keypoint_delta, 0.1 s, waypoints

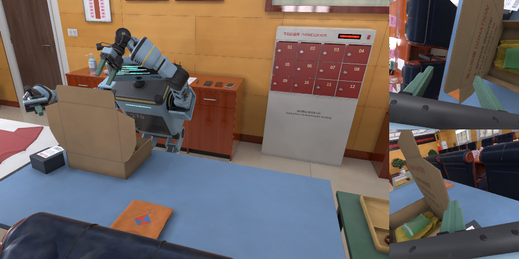R -766 501 1295, 58 17 -79, -81 0 -59, 0. L -395 294 1194, -34 75 -57, 24 65 72, 78. Base. Camera 1536, 0 41 91, 100 -1 0

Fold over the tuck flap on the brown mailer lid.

R500500499499502499499503500 L499501497502501503501503501 B501500500
